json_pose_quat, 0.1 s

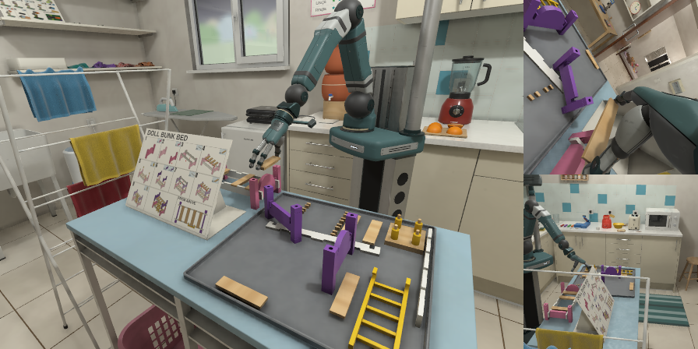R 544 156 174, 23 -19 -96, 79 61 7, 96, tips 15 -19 119, 22 113 120, 4 125 117. Base. Camera 850 930 462, -32 -87 -37, -93 36 -4
{"arm": {"position": [0.544, 0.156, 0.174], "rotation": [0.145, 0.442, 0.884, -0.036], "gripper": 0.096, "thumb": [0.015, -0.019, 0.119], "index": [0.022, 0.113, 0.120], "middle": [0.004, 0.125, 0.117]}, "base": [0.000, 0.000, 0.000]}

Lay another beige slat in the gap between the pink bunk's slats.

{"arm": {"position": [0.545, 0.105, 0.159], "rotation": [0.179, 0.451, 0.873, -0.051], "thumb": [0.015, -0.011, 0.122], "index": [0.020, 0.105, 0.123]}}
